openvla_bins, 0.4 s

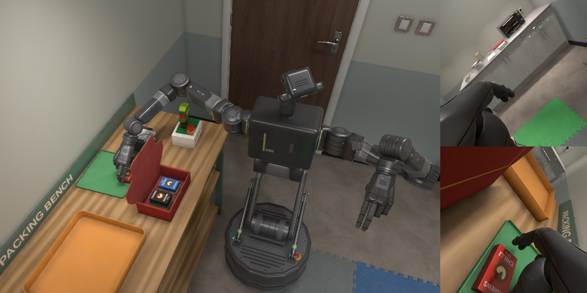R -446 112 1666, -23 67 71, -21 68 -70, 96, tips 15 -9 124, 24 102 125, 7 102 126, -10 40 66, -22 39 59. L 440 206 1073, -10 83 54, 45 -45 77, 96, tips 15 12 123, 24 -106 124, 6 -106 125, -10 -40 66, -21 -39 60. Base. Camera 1311, 2 -71 -70

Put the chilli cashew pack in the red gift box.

130 136 137 128 128 128 255 128 128 128 128 128 128 128 128 128 128 128 128 128 128 128 128 128 128 128 128 128 255 128 128 128 128 128 128 128 128 128 128 128 128 128 128 128 128 128 128
